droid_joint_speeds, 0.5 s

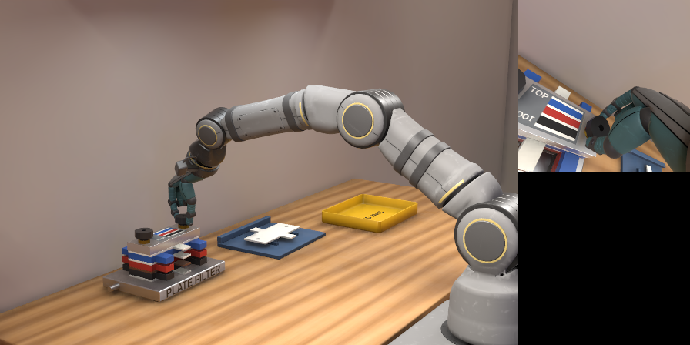R joints 1 48 2 57 -17 41 25, 688 -18 911, -1 0 -100, 96 -27 -1, 15, tips 12 20 104, 15 58 105, 5 37 56. Torso joints 475. Base. Camera -313 1111 1337, 57 -79 -22, -81 -59 0

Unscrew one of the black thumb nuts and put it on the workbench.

[0.44, 0.42, 0.76, -0.56, 0.28, 0.48, -1.65, 1.00, 0.002, 0.000, -0.001, 0.000, 0.000, 0.000, 0.000, 0.001, -0.006, 0.000, 0.000, 0.000, 0.000]
